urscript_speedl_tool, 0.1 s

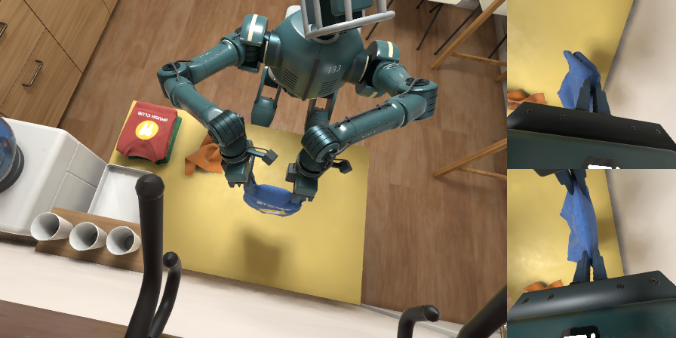R 38 715 198, 31 88 -36, -18 -32 -93, 7. L 156 717 173, -6 95 -31, -18 -31 -93, 7. Base. Camera 1796, 6 94 33, 100 -6 0

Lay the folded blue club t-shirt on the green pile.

speedl(in_tool([0.000, 0.000, 0.000, 0.00, 0.00, 0.00]), a=5) # right
rq_move(243) # right
speedl(in_tool([0.000, 0.000, 0.000, 0.00, 0.00, 0.00]), a=5) # left
rq_move(243) # left
set_base([-0.013, -0.038, 0.00])
